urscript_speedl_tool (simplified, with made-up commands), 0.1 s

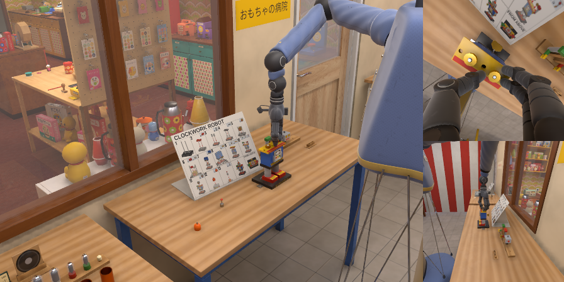R 254 801 1708, 0 100 0, 21 0 98, 30, tips 0 -27 176, 15 25 178, -15 26 178. Base. Camera 1000, -2 42 91, 100 5 0

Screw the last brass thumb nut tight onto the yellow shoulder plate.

speedl(in_tool([-0.006, -0.003, 0.000, 0.01, 0.00, -1.79]), a=5)
rq_move(204)
set_thumb([0.000, 0.000, 0.000])
set_index([0.000, 0.000, 0.000])
set_middle([0.000, 0.000, 0.000])
set_base([0.000, 0.000, 0.00])
